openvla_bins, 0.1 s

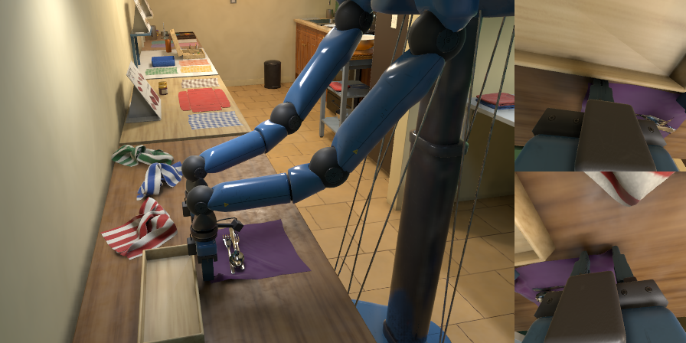R -173 194 1309, 2 91 42, -20 -41 89, 44. L -130 274 1140, 2 91 42, -20 -41 89, 2. Base. Camera 1540, -2 -91 -42

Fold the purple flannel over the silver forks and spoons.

128 129 130 128 128 128 118 128 128 128 128 128 128 9 128 128 128
